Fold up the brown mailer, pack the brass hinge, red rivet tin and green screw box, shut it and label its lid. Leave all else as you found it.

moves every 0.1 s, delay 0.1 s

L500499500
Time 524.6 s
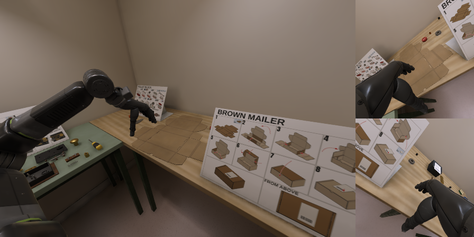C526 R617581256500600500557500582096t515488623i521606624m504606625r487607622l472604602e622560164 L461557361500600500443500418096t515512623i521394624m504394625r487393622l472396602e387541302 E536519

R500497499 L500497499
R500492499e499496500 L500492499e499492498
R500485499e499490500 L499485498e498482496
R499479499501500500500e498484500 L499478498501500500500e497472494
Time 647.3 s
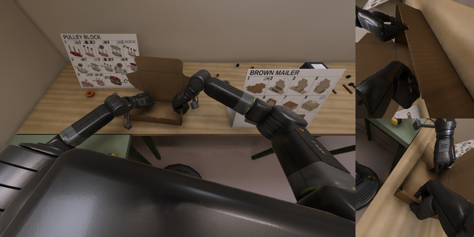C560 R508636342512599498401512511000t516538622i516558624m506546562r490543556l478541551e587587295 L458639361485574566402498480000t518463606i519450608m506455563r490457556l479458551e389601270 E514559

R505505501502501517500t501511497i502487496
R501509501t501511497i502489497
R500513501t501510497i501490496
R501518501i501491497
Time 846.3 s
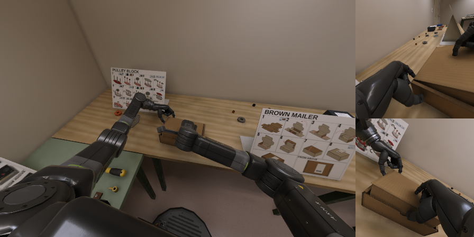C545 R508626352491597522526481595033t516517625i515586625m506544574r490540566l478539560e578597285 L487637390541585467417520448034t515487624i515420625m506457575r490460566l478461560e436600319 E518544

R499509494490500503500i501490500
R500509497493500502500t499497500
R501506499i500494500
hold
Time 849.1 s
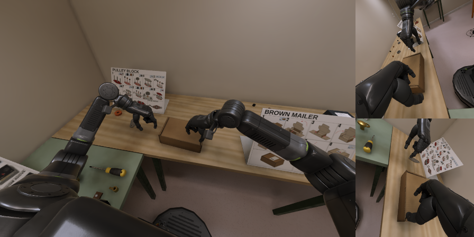C545 R522611336499600501421499561033t515514625i515580625m506543574r490540566l478539560e605580280 L464609344511599487401510493034t515487624i515420625m506457574r490460566l478461560e404604298 E518544

R548500449500493500500 L480529443510514507500
R549501447500496500500 L481529447509514506500
R548501447499496499500 L487519466506509504500
R547500448499496499500 L494508486502504502500
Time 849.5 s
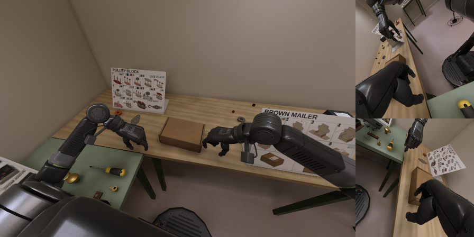C545 R541611317499600501415499553033t515514625i515580625m506543574r490540566l478539560e622578263 L456621324501600500401501512034t515487624i515420625m506457574r490460566l478461560e392606278 E518544

R548501449499497500500
R549502450499497500500
R549502450499496500500
R545501452
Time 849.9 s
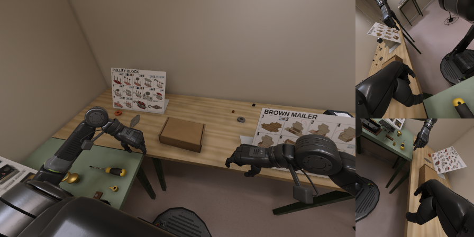C545 R560612296500600501413499549033t515514625i515580625m506543574r490540566l478539560e635573235 L455622323500600500401500514034t515487624i515420625m506457574r490460566l478461560e391606274 E518544

R529500469499498500500
R511500488
R501500500
hold
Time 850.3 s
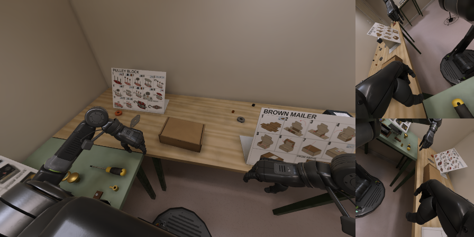C545 R570612286499600501411499546033t515514625i515580625m506543574r490540566l478539560e638564215 L455621323500600500401500514034t515487624i515420625m506457574r490460566l478461560e391606275 E518544

hold
hold
hold
R500501501 L500500501
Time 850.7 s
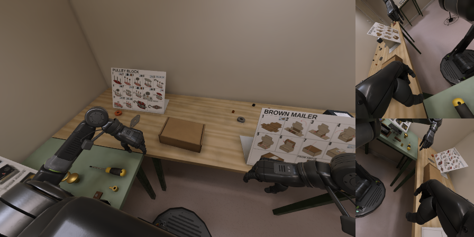C545 R570612286499600500411499547033t515514625i515580625m506543574r490540566l478539560e638564215 L455621323500600500401500514034t515487624i515420625m506457574r490460566l478461560e391606274 E518544

R500501502 L500501502
hold
hold
hold
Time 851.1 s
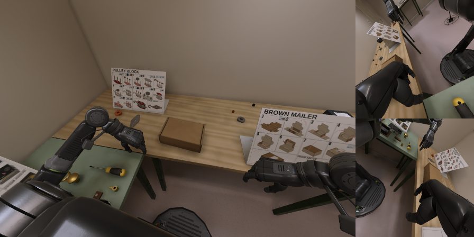C545 R570612286500600500411499547033t515514625i515580625m506543574r490540566l478539560e638564215 L455622323500600500401500514034t515487624i515420625m506457574r490460566l478461560e391606274 E518544

hold
Rt500497500i501504501m500500503
Rt500490501i503512502m499503520
Rt500481500i505516501m498525542
Rt500479498i506520498m499549545
Rt500484497i506514497m501558529
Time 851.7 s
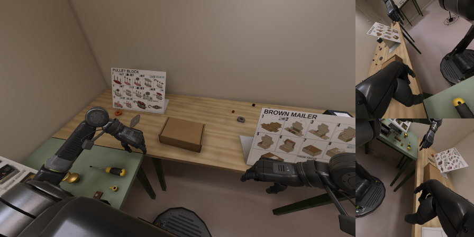C545 R570612286500600500411499547051t515504626i518592627m505547597r490540566l478539560e638564215 L455622323500600500401500514034t515487624i515420625m506457574r490460566l478461560e391606274 E518544

Rm502537509
Rm501519500
hold
hold
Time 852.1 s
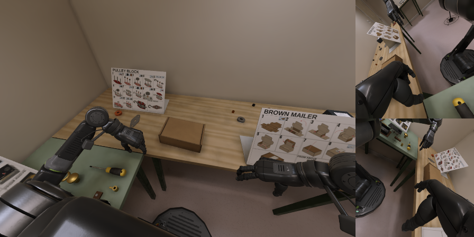C545 R570612286500600500411499547096t515488623i524605624m506603626r490540566l478539560e638564215 L455622323500600500401500514034t515487624i515420625m506457574r490460566l478461560e391606274 E518544

B500498500
B501494501
B502488502
R502500500500500500500 B504481502
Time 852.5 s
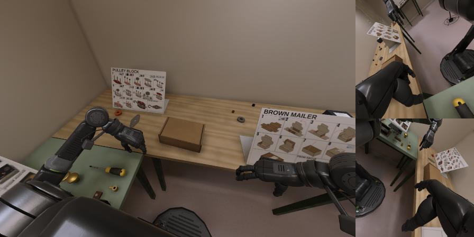C545 R570612286500600500411500547096t515488623i524606624m506606625r490540566l478539560e639564215 L455622323500600500401500514034t515487624i515420625m506457574r490460566l478461560e392606274 E518544

B505474503
B506468504
B507463505
B508458505
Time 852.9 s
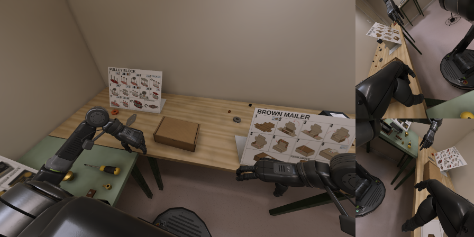C545 R570612286500600500411500547096t515488623i524606624m506606625r490540566l478539560e639564215 L456622323500600500401500514034t515487624i515420625m506457574r490460566l478461560e392606274 E518544

B509453506
B510448507
R502500501 B510443507
B511440507
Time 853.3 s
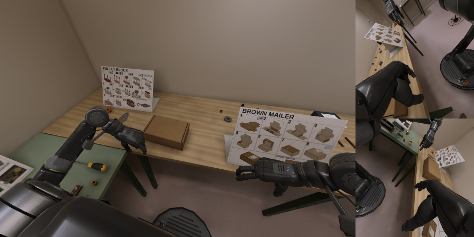C545 R570612286500600500412500547096t515488623i524606624m506606625r490540566l478539560e639564215 L455622323500600500401500514034t515487624i515420625m506457574r490460566l478461560e392606274 E518544

L502499500 B512437508
B513435509
B513432509
B513430509
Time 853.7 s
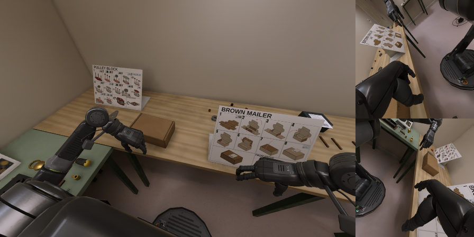C545 R570612287500600500411500547096t515488623i524606624m506606625r490540566l478539560e638564216 L455622323500600500401500514034t515487624i515420625m506457574r490460566l478461560e391606274 E518544

B513429509
B514429509
B514430509
B514429509
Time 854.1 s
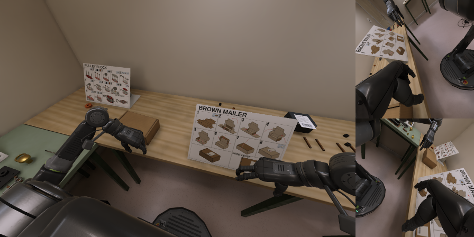C545 R569612287500600500411499547096t515488623i524606624m506606625r490540566l478539560e637564216 L455622323500600500401500514034t515487624i515420625m506457574r490460566l478461560e391606275 E518544

B513431509
B512434508
B512435508
B511439508
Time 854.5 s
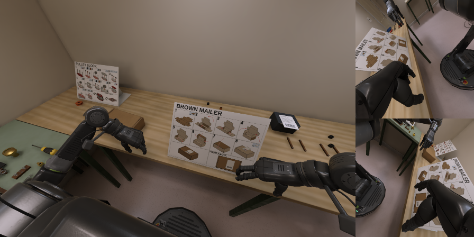C545 R570612287500600500411500547096t515488623i524606624m506606625r490540566l478539560e638564215 L455622323500600500401500514034t515487624i515420625m506457574r490460566l478461560e391606274 E518544

B511443507
B510446507
B510451506
B508456506
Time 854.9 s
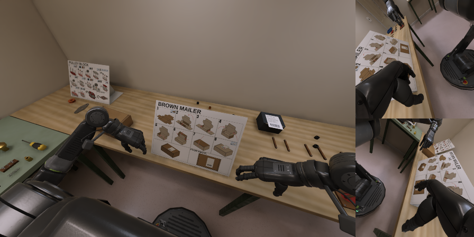C545 R569612287500600500411499547096t515488623i524606624m506606625r490540566l478539560e637564216 L455622323500600500401500514034t515487624i515420625m506457574r490460566l478461560e391606274 E518544

B507462505
B506467504
B505473503
B504479503
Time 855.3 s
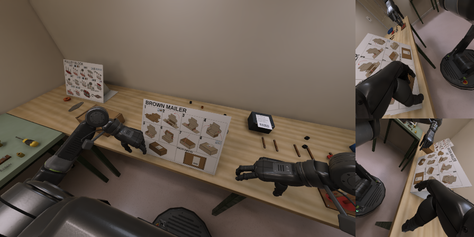C545 R569612287500600500412499547096t515488623i524606624m506606625r490540566l478539560e637564216 L455622323500600500401500514034t515487624i515420625m506457574r490460566l478461560e390606274 E518544

B503485502
B502491501
hold
hold
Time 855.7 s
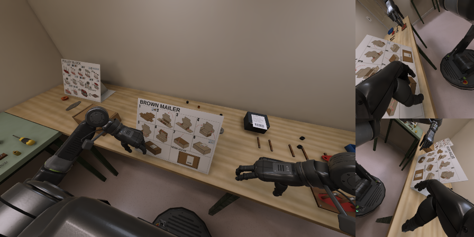C545 R569612287500600500411499547096t515488623i524606624m506606625r490540566l478539560e637564216 L455622323500600500401500514034t515487624i515420625m506457574r490460566l478461560e390606274 E518544

hold
hold
hold
hold
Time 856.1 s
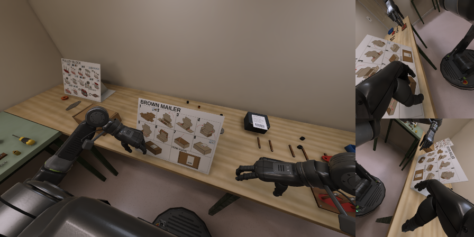C545 R570612287500600500411500547096t515488623i524606624m506606625r490540566l478539560e638564215 L455622323500600500401500514034t515487624i515420625m506457574r490460566l478461560e392606274 E518544

R510504515504492491500t500508502i500494501m500498500
R519508530507483481500t500514502i500488501m500492500
R524511540509478476500t500517501i500485501m500488500
R525511540509478475500t500512500i500487500m500488500
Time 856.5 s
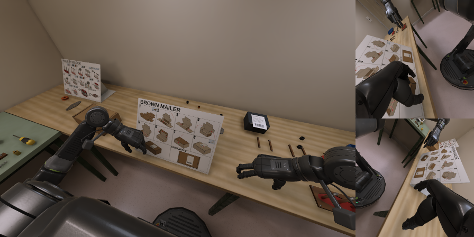C545 R573614292511599506407508537092t515494624i524599625m506603625r490540566l478539560e638567222 L455622323500600500401500514034t515487624i515420625m506457574r490460566l478461560e391606275 E518544

R526511538510478476500t500511500i500487500m500488500
R526511537510478475500t500512500i500487500m500488500
R526511536510479476500t500515500i500487500m500488500
R526512537509478475500t500512500i500488500m500488500
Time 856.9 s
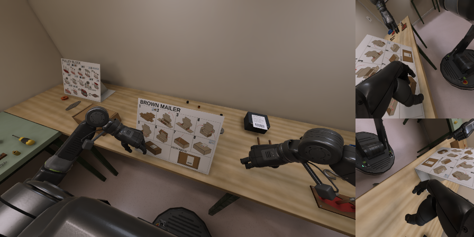C545 R585618308538589526408537511059t515511625i524582625m506587625r490540566l478539560e635572235 L455622323500600500401500514034t515487624i515420625m506457574r490460566l478461560e391606274 E518544

R527512536509478476500t500509500i500495500m500488500e495502518
R527513536510478476500t500502500i500495500m500489500e495501515
R527513536510479476500t500503500m500495500
R527513536510479476500i500498500
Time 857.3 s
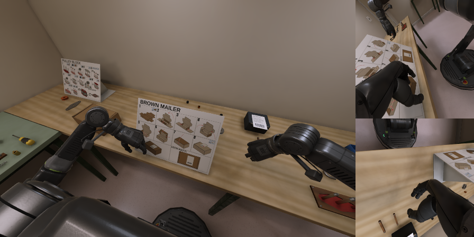C545 R596623324553567551425566492034t515523625i524571625m506572625r490540566l478539560e633573243 L455622323500600500401500514034t515487624i515420625m506457574r490460566l478461560e391606274 E518544

R528513536510478476500t501513497i499494499m500495498r500500498l501500498
R530514536510477476500t500502500i500499500m500498500r499500500l501500500
R529513536509478476500t500498500i500501500r500500501
R530513537509478476500l500500501
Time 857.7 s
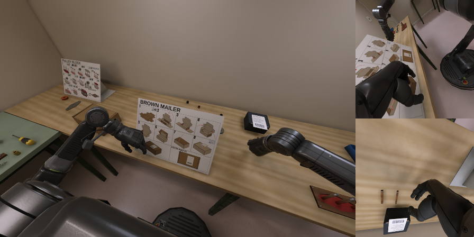C545 R607627340553541575455588484021t515530623i523566625m506567624r490540565l479539559e631575246 L455622323500600500401500514034t515487624i515420625m506457574r490460566l478461560e391606274 E518544

R530513537510478476500
R528513534509479478500
R519509522506486485500
hold
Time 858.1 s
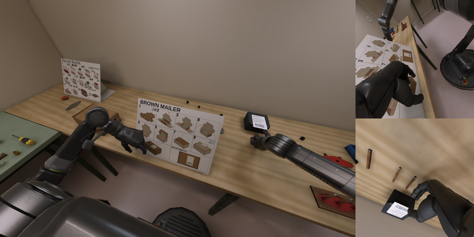C545 R618631356537515592491599488029t515525624i523569625m506569625r490540566l479539560e629578249 L455622323500600500401500514034t515487624i515420625m506457574r490460566l478461560e391606274 E518544

hold
hold
hold
hold
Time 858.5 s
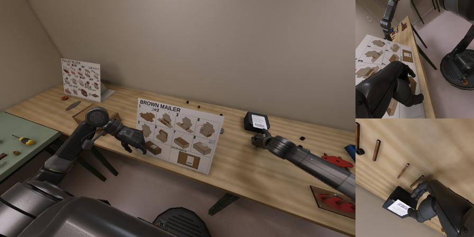C545 R620632358533511594497599490029t515525624i523569625m506569625r490540566l479539560e629579249 L455622323500600500401500514034t515487624i515420625m506457574r490460566l478461560e391606274 E518544

R504502512t500502500i500498500m500498500
R508505523t500504500i500499500r500500499
R509505527t501511498i500495499m500495498r500500498l500500498
R509504523t500501500i500499500m500499500r499500500l501500500
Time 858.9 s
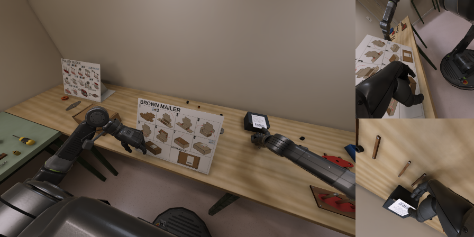C545 R621633363533511594497599490026t515526624i523568625m506567625r490540566l479539560e627579253 L455622323500600500401500514034t515487624i515420625m506457574r490460566l478461560e391606274 E518544

R508501519m500501500r500500501l500500501
R506499515l500500501
R503499509
R501499503
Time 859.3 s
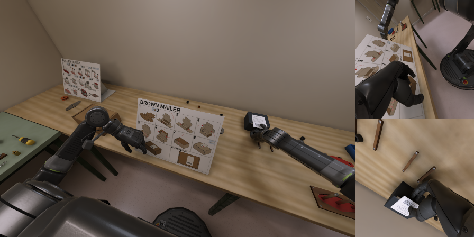C545 R625634371533511594497599490024t515528624i523566625m506567625r490540566l479539560e624580259 L455622323500600500401500514034t515487624i515420625m506457574r490460566l478461560e391606274 E518544

Rt500499500
hold
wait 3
R499499499
hold
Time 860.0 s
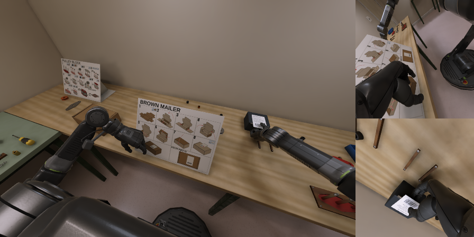C545 R625634372533511594497599490025t515527624i523567625m506567625r490540566l479539560e623580260 L455622323500600500401500514034t515487624i515420625m506457574r490460566l478461560e391606274 E518544

hold
hold
Rt500504500i500496500m500496500
hold
Rt500504500i500496500m500496500
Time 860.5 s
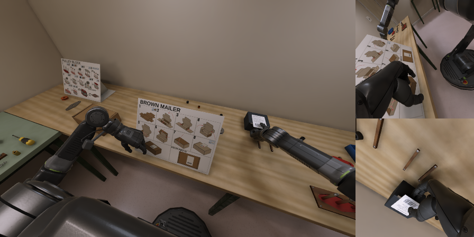C545 R625634372533511594497599490022t515528624i524565625m506565625r490540566l479539560e623580260 L455622323500600500401500514034t515487624i515420625m506457574r490460566l478461560e391606274 E518544

Rt500503500i500496500m500496500
Rt500503500i500496500m500496500
Rt500503500i500496500m500496500
Rt500503500i500496500m500496500
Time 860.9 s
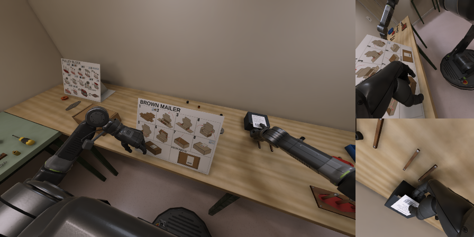C545 R625634372533511594497599490012t515533624i524560625m506560625r490540566l479539560e623580260 L455622323500600500401500514034t515487624i515420625m506457574r490460566l478461560e391606274 E518544

Rt500504500i500496500m500496500
Ri500495500m500496500
Rt500504500i500495500m500496500
Rt500504500i500495500m500496500
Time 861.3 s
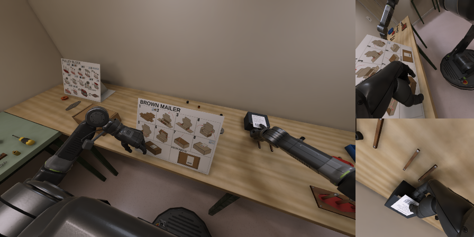C545 R625634372533511594497599490004t515537624i524555625m506555625r490540566l479539560e623580260 L455622323500600500401500514034t515487624i515420625m506457574r490460566l478461560e391606274 E518544

Rt500504500m500496500
Rt500501499i500499499m500500499
Rt501507497i499497498m500498498r500500498l500500498
Rt501513495i498493497m500495497r500500497l501500497
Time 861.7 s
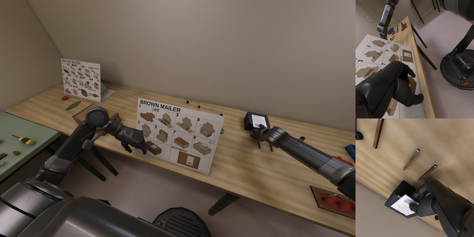C545 R625634372533511594497599490000t515538624i524552625m506552625r490540566l478539560e623580260 L455622323500600500401500514034t515487624i515420625m506457574r490460566l478461560e391606274 E518544

Rt502515494i498493497m500494497r500500497
Rr500500497l501501497
R500498499t501515494i498493497r500500497
R501492498495500502500r500500497l500500498
